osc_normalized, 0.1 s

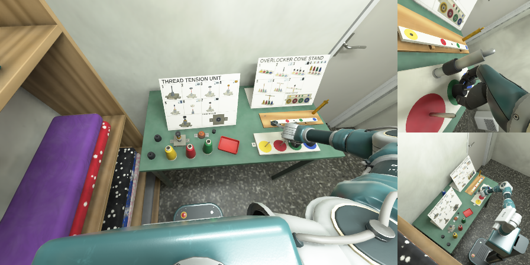R 419 -580 43, -22 -29 -93, 53 -83 14, 29, tips 14 24 124, 24 67 126, 6 68 126, -10 43 56, -22 42 51. Base. Head -5 60. Camera 119 -12 758, 50 -4 -87, -9 -100 0

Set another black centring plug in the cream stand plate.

[0.000, 0.000, 0.000, 0.000, 0.000, 0.000, 0.70, 0.000, 0.000, 0.000, 0.000, 0.000, 0.000, 0.000, 0.000, 0.000, 0.000, 0.000, 0.000, 0.000, 0.000, 0.000, 0.000, 0.000, 0.000, 0.000, 0.000]
